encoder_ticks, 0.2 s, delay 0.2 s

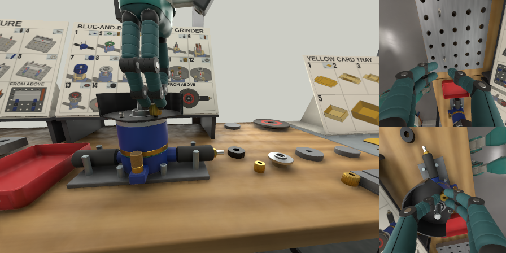R joints 122 40 -71 106 103 -93 -72, 405 19 133, -1 0 -100, -97 25 1, 7, tips 0 -13 146, 12 10 147, -12 12 146. L joints 114 118 -74 113 -69 99 14, 372 453 195, 0 0 -100, 99 -17 0, 19, tips 0 19 145, 12 -18 146, -12 -18 147. Torso joints 394. Base. Head -6 16. Camera 190 -10 147, 96 -10 -27, -11 -99 0
3434,2506,1239,3260,3218,990,1230,7,0,-13,146,12,10,147,-12,12,146,3349,3390,1205,3335,1264,3171,2203,19,0,19,145,12,-18,146,-12,-18,147,394,0,0,2048,1978,2228

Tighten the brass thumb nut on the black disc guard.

3460,2516,1204,3265,3237,1017,1726,6,0,-12,145,12,11,146,-12,11,147,3348,3388,1203,3336,1264,3169,2203,19,0,20,145,12,-19,146,-12,-18,147,395,0,0,2048,1978,2228
